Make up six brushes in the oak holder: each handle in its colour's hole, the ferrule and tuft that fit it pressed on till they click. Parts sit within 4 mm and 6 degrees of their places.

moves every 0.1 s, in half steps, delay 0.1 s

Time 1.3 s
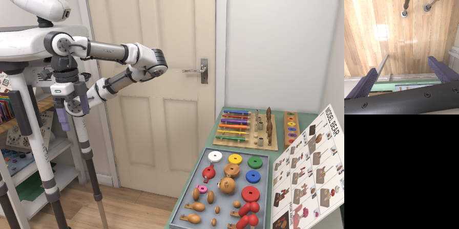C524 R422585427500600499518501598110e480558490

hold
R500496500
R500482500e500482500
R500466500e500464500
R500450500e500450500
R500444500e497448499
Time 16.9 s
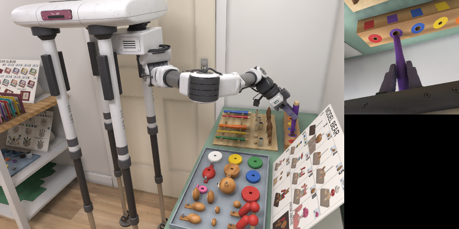C524 R620625490567571477533500595022e521568437

R502536499
R499538498
R500538500
R500530500
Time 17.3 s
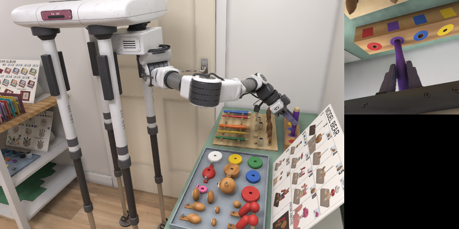C524 R621632490567571477532500595022e522572437

R500520500
hold
hold
hold
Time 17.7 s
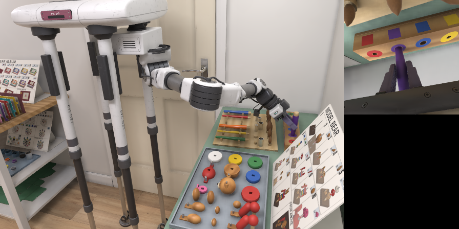C524 R621636490567571477532500595022e523574438

hold
R500502500500500500514
hold
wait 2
R500500500
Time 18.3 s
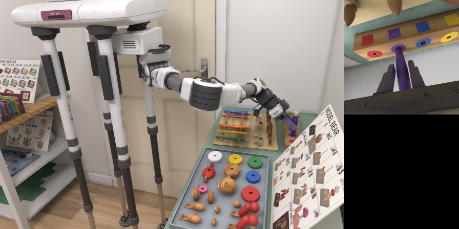C524 R621636490567571477532500595035e523574438

Re500506500
R498496501
R489488504
R474476508499500503500
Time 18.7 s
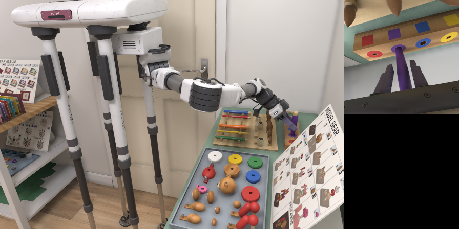C524 R620636490567571477532500595036e523575437

R460470514502500508500
R451472519504500516489
R446482522509500527500
R444490523511500535500
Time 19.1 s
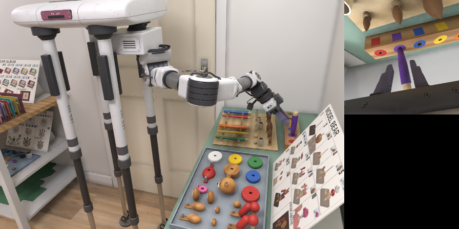C524 R612630493562576479532500595036e520570436

R442496524513498539500e498480501
R442498524514498540500e501488502
R440498525515500542500e504490502
R440496525515500542500e508488507
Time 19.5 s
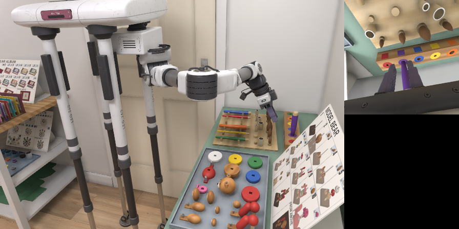C524 R601629497540591486532500595025e520565437

R440494525512498541500e511492507
R440494525512498541500e509498504
R440492525514500540500e513506507
R440494525514500540500
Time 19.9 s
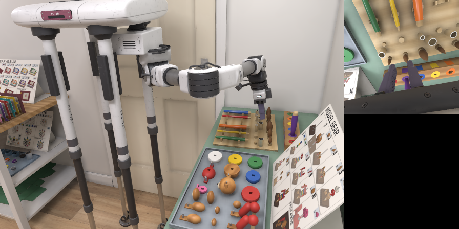C524 R588628502513599495531501595025e521564438

R444500523514500540500
R449510520512498541500
R454518517513498543500
R459526516514498540500
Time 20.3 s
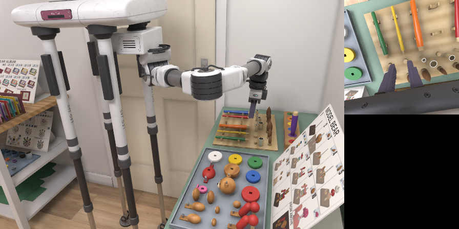C524 R577628507485599504530501595025e524566439

R462530514514500540500
R462532514514500540500
R464530513514500540500
R464530513513498539500
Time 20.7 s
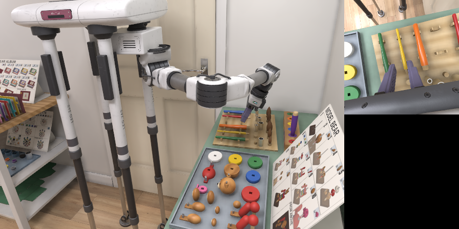C524 R570634510458590513530500595025e528573441

R467528514513498539500
R468528513511498535500e520522514
R476524511509500527500e520506514
R483520507505500518500e511496507
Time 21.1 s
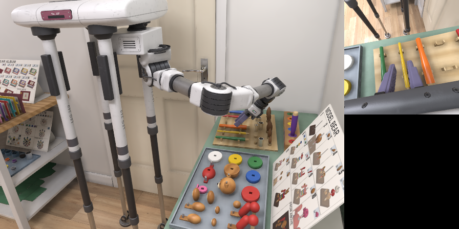C524 R563640512437575519529500596025e532581443

R492512502503500510500
hold
hold
hold
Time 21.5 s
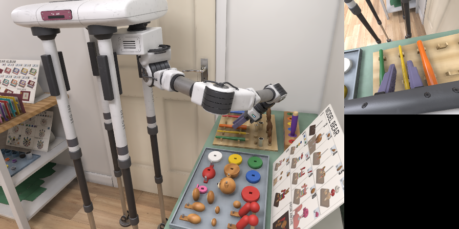C524 R562642513432570521529500596025e533581445

R501510502
R501524502
R501538502
R500542500
R500536500
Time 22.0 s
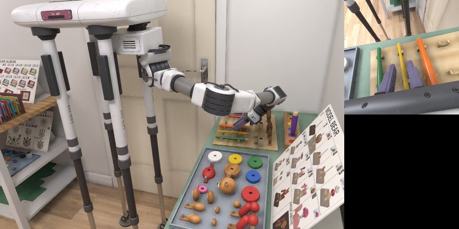C524 R562646513432570521529500596025e534583445

R502526499
hold
R500504500
hold
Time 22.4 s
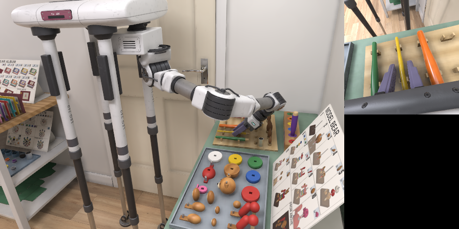C524 R562651513432570521529500596025e534586446

R500500500500500500475
hold
hold
hold
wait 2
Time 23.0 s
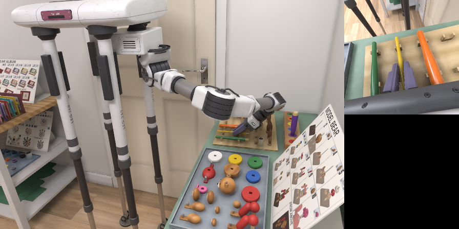C524 R562651513432570521529500596010e534586446

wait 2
R501486502499500498500
R505470502497500495500
R515458503495500487500
R525456504494500481500
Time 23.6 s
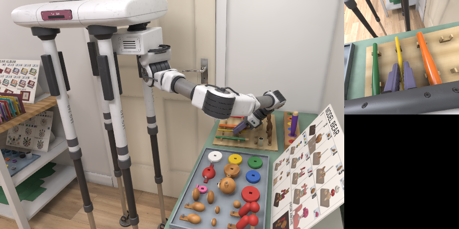C524 R562649513433572520529500596010e534584446

R533456506490500471500
R541458507489502465500
R545460507488502463500
R548462507488502463500
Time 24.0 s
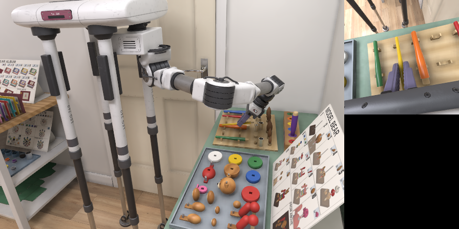C524 R568640514448584515529501596010e534575445

R551464508488500463500
R553466509487500461500
R556472510487502461500
R559476510487502461500
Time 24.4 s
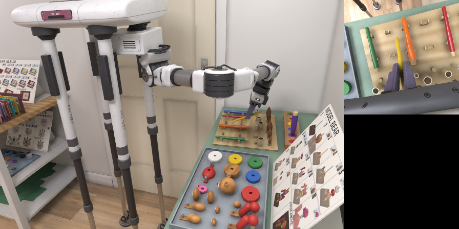C524 R579633516471595508530501595010e534566446

R561478511488502463500
R563478510487500461500
R563478510487500461500
R563478510487500461500
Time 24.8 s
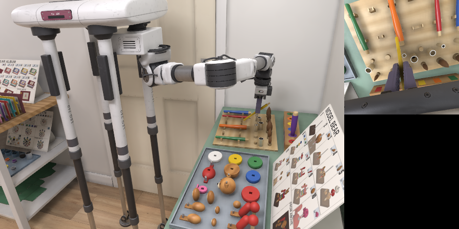C524 R591628518497600500531501595010e536560448

R562476513490502462500
R561476511490502462500
R561476511487502461500
R560476509487500461500
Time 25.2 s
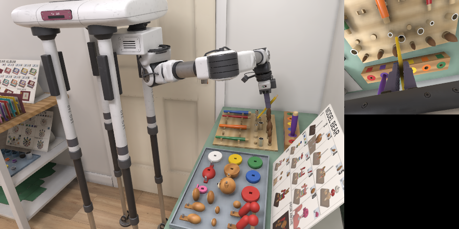C524 R603624520523597492532501595010e539554452

R558482504487500461500
R552488498488502463500
R546496492488502463500
R540502489488502463500
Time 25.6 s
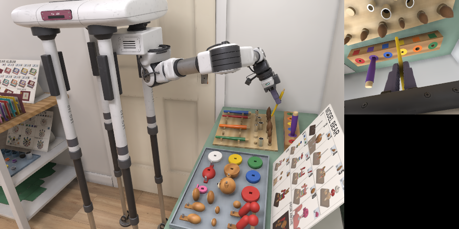C524 R615620521547586483533500594010e541550456

R534504490488500467500
R526502492492500474500
R513502495
hold
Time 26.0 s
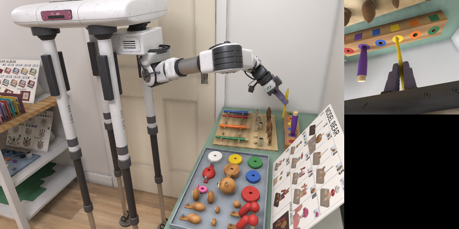C524 R622620519565572477533500594010e543551457

hold
R500500500
hold
R508502498499500498500
R520508491
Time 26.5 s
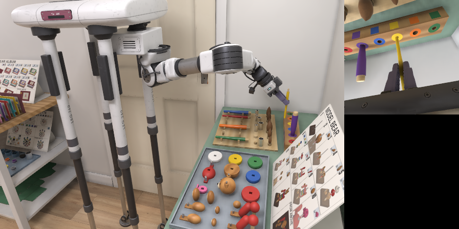C524 R623620519566571477533500594010e543551457

R532516487
R537520484
R530522488
R517524493
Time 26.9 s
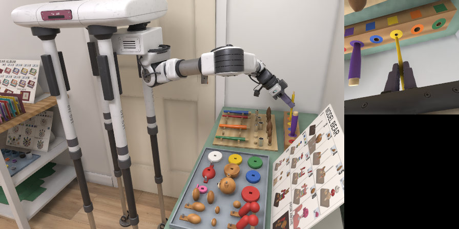C524 R629624516567571476534500594010e544553457

R504528500
R500534500
R500538500
R502538499
